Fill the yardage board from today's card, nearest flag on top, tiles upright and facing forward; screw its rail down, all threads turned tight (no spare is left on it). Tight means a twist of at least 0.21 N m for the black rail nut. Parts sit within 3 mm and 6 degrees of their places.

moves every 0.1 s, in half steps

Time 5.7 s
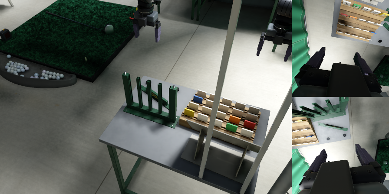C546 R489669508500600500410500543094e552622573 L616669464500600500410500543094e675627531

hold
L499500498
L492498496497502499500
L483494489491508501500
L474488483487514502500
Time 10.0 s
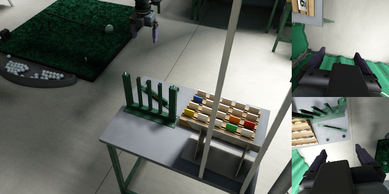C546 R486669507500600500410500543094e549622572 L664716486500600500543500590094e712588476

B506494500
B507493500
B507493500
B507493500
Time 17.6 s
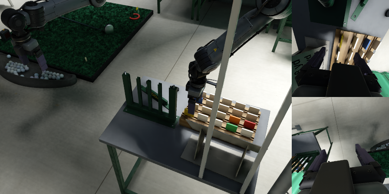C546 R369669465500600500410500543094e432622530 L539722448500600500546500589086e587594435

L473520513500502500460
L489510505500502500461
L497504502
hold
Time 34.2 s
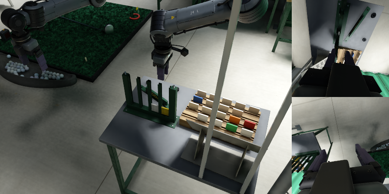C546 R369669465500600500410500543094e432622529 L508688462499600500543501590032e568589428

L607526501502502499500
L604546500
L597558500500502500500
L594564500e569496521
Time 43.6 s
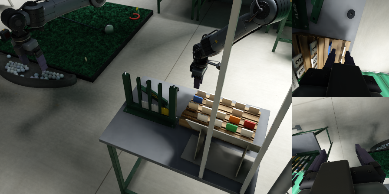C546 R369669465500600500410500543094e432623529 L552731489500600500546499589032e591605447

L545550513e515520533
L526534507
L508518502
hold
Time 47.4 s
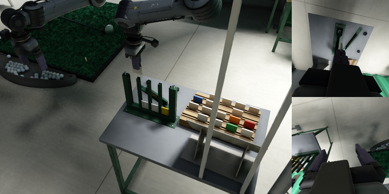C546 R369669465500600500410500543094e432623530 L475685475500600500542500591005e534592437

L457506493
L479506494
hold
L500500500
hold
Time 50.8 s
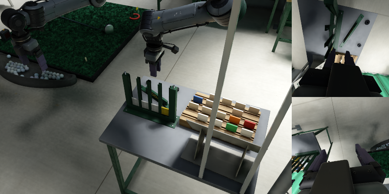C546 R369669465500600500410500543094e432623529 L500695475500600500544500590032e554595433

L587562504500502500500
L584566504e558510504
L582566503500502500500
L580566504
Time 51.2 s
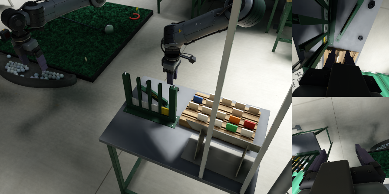C546 R369669465500600500410500543094e432623529 L518710476500600500545500589032e567598434

L582568503500502500500
L580568502e556518525
L579568503e564524534
L583564505e559522535
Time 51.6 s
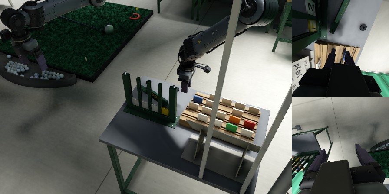C546 R369669465500600500410500543094e432622529 L536725476501600500546499589032e579602439

L577554504500502500500e553516532
L559536502e545510528
L540520502
L519508499
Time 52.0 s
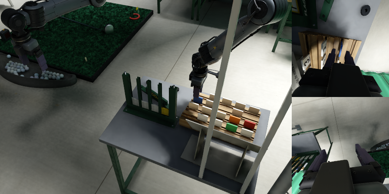C546 R369669465500600500410500543094e432622529 L549734477501600500547499588032e588604445

hold
L498500501
hold
hold
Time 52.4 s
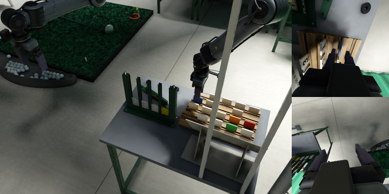C546 R369669465500600500410500543094e432622529 L550734477501600500547500588032e589604445

hold
L500522500
L500542500498500501468
L498538501
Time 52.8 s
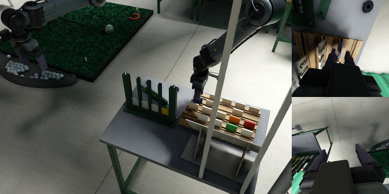C546 R369669465500600500410500543094e432622530 L550739477500600500547500588032e587607447

L500526500
L501514497
hold
L500500500
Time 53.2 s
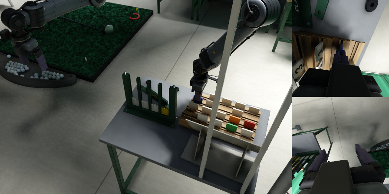C546 R369669465500600500410500543094e432622530 L550742477500600500547500588005e585609449

hold
hold
hold
L500482500
L500460500
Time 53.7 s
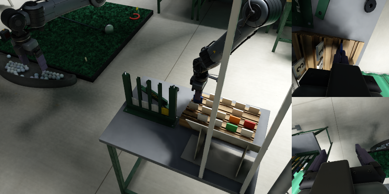C546 R369669465500600500410500543094e432622529 L550739477500600499547500588005e586608448

L495434496
L486412493e530454463
L474402486502498499500e525450462
L464402483e518454466
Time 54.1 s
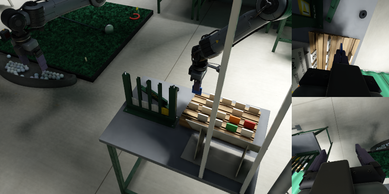C546 R369669465500600500410500543094e432622529 L546720475500600500546500589005e592599441

L457404478500498500500e510462469
L453406476e500468471
L446410473e487474473
L441412472502498499500e472478473
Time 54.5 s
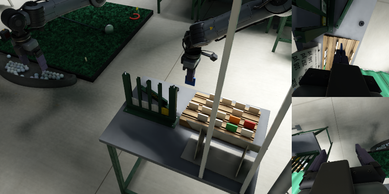C546 R369669465500600500410500543094e432623529 L535700470499600500545500589005e593591435

L437418470e459482472
L434422467e447482471
L426428465499498498500e437484470
L422438463e429484473
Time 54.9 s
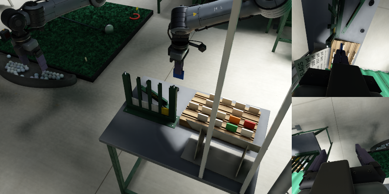C546 R369669465500600500410500543094e432622530 L520683463500600500544500590005e583587429

L422472463500498500500e430492482
L429506466
L455528480
L483532492
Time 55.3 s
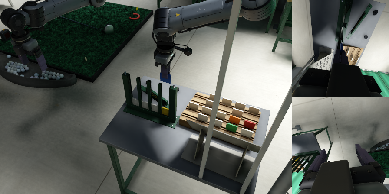C546 R368669465500600500410500543094e432623530 L508685457500600500543500590005e570587427

L500522500500498500500
hold
hold
L500500500
hold
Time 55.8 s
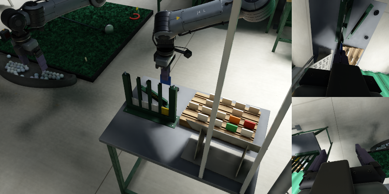C546 R369669465500600500410500543094e432623530 L508686457500600500542500591005e570589428

L498506501
L498514501
L498526501
L499538498
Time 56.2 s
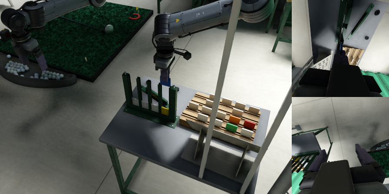C546 R369669465500600500410500543094e432623529 L507690457500600500542500591005e569590429

L500556500
L498572501
L498584501e481530522
L500586500500500500527
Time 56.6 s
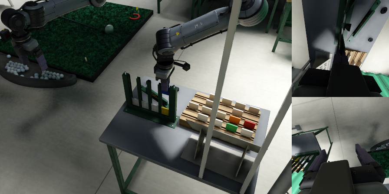C546 R369669465500600500410500543094e432622530 L508705457501600500542500591005e567596433

L498570501
L500550500
L500526500
L500508500498500501500
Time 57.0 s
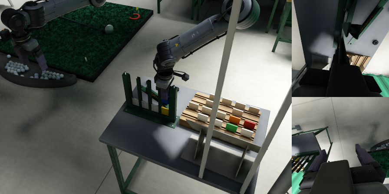C546 R369669465500600500410500543094e432622530 L507717457500600501542499591016e564601437

hold
hold
hold
hold
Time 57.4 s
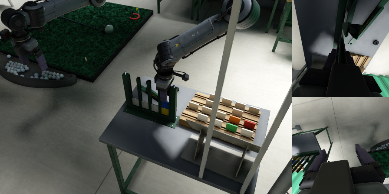C546 R369669465500600500410500543094e432622529 L507717457500600500543500591032e564601437

L500466500
L500430500
L499406498e519460468
L506398501
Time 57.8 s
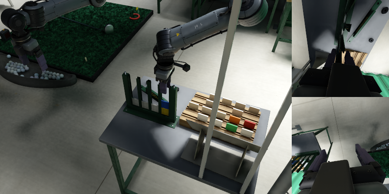C546 R369669465500600500410500543094e432622529 L507701457499600500543501591032e568596432

L529410504
L560432510502502499500
L580466516502504499500
L588498516
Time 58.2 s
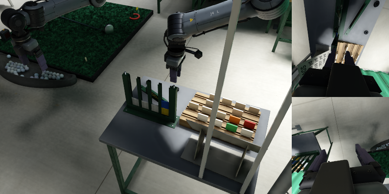C546 R369669465500600500410500543094e432622529 L521689459500600500544500590032e580588429

L580536516
L568564515500502500500e549506520
L555580511
L544586509500502500500
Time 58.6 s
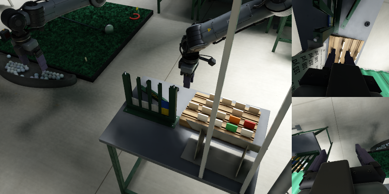C546 R369669465500600500410500543094e432623529 L535703462500600500545500589032e591590433

L538590506500502500500
L531590506
L525588505500502500500e483532521
L521582506e475532519
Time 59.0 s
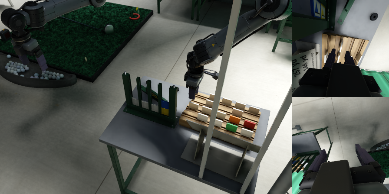C546 R369669465500600500410500543094e432622530 L541723463501600500546499589032e590597439

L513560501
L508538502
L504518499
hold
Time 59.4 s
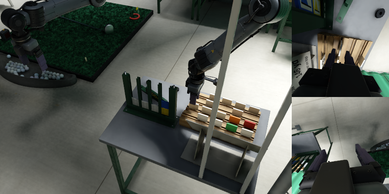C546 R369669465500600500410500543094e432622530 L543731463500600500546500589032e587601441

hold
hold
L500520500498502501500
L500540500498502501468
L499538503
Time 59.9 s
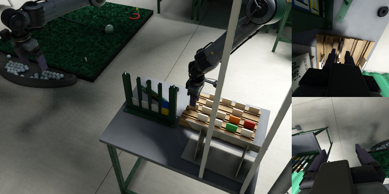C546 R369669465500600500410500543094e432622529 L543735463500600500547500588032e585604443

L500526500
L501514497
hold
hold
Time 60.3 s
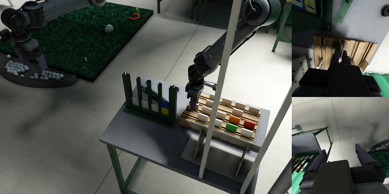C546 R369669465500600500410500543094e432622530 L543739463500600499547501588006e583606445

hold
hold
hold
L500482500
L498462501
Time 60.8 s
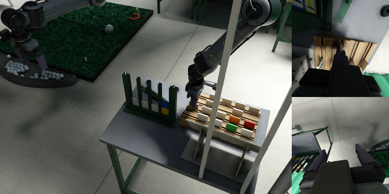C546 R369669465500600500410500543094e432622530 L543737463500600500547501588005e584605444

L487436499500498500500e520468472
L470414498e518460466
L458404499e513462469
L454402500502498499500e504468473
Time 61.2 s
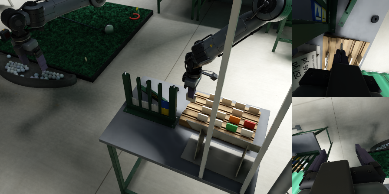C546 R369669465500600500410500543094e432622529 L537720463499600499546501589005e589597438

L448402498e493472476
L446404498500498500500e482478476
L440410500500498500500
L432414500
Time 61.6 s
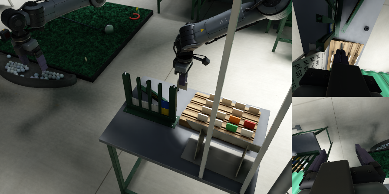C546 R369669465500600500410500543094e432623529 L526699463499600500545501589005e586592433

L421422497501498497500
L412434498501496497500
L403460500e401500489
L402484498500498500500
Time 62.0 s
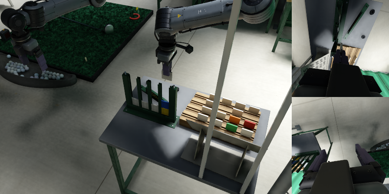C546 R369669465500600500410500543094e432623530 L507685463500600500543500590005e569591429

L425502500
L454512500
L478510500
hold
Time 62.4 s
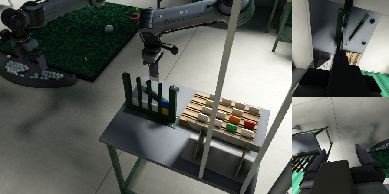C546 R369669465500600500410500543094e432622530 L495686463500600500543500590005e558593431

hold
hold
L500506500
L502514499
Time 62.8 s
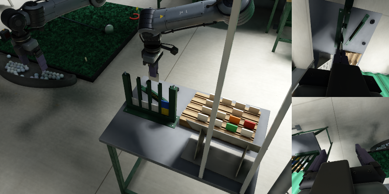C546 R369669465500600500410500543094e432622530 L495687463500600500543500590005e558593431

L502526499
L500538500
L498556501
L498572501
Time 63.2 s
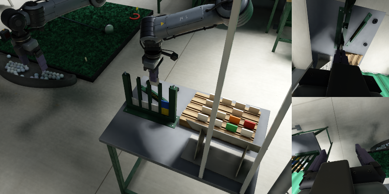C546 R369669465500600500410500543094e432622529 L495695462500600500543500590005e557597434

L498584501e487526523
L498588501500500500527
L498572501
L498548501
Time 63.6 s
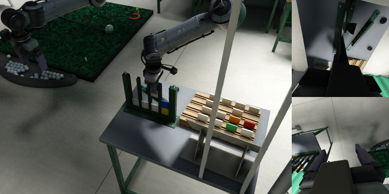C546 R369669465500600500410500543094e432622530 L495713462500600500543499590005e554602439

L498524501
hold
L502500499
hold
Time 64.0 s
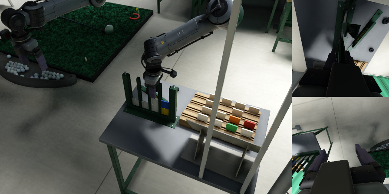C546 R369669465500600500410500543094e432622530 L495716463500600500543500590032e554604441

hold
hold
L500468500
L500432500
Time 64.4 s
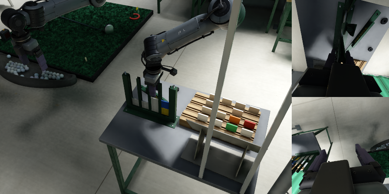C546 R369669465500600500410500543094e432623529 L495711463500600500543500590032e555603440

L501408497e517466467
L504398499e515462466
L531408499e535464467
L564432498
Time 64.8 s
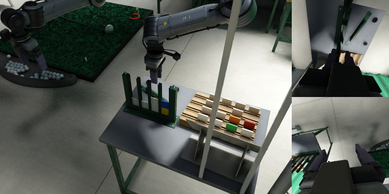C546 R368669465500600500410500543094e432622529 L500691462499600500543500590032e560595432

L593466498
L604494498
L611512498500502500500
L611522498
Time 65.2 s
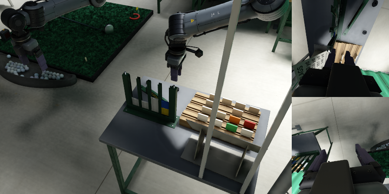C546 R369669465500600500410500543094e432623529 L522690462500600500544500590032e581591431

L609528497e600474517
L607532498e592468518
L604534498500502500500
L605538499
